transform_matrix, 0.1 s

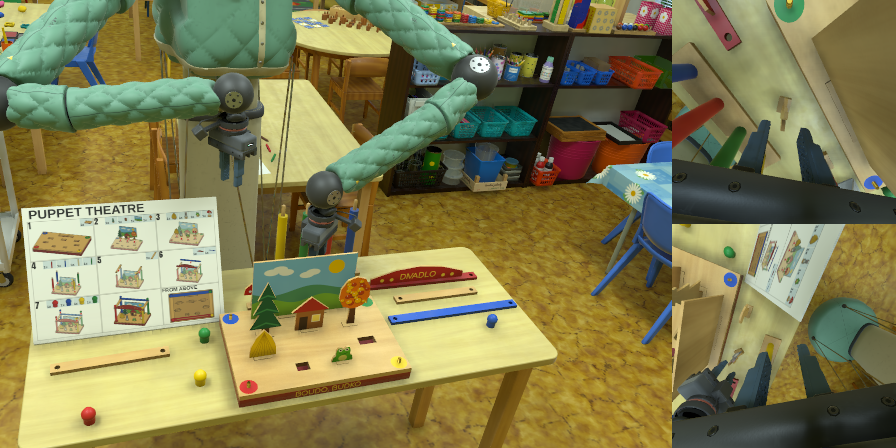R 543 -109 318, 0 0 -100, -84 -54 0, 32. L 646 88 118, 0 0 -100, 70 -72 0, 32. Camera 1790 -391 1006, -77 35 -53, 35 93 11
right matrix: 0.539 -0.842 0.004 0.543 -0.842 -0.539 -0.002 -0.109 0.004 -0.003 -1.000 0.318; gripper: 0.032
left matrix: 0.718 0.696 0.003 0.646 0.696 -0.718 0.001 0.088 0.003 0.002 -1.000 0.118; gripper: 0.032

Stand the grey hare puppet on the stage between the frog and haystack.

right matrix: 0.540 -0.842 0.005 0.544 -0.842 -0.540 -0.001 -0.109 0.003 -0.003 -1.000 0.318
left matrix: 0.717 0.697 0.005 0.645 0.697 -0.717 0.000 0.088 0.003 0.004 -1.000 0.107
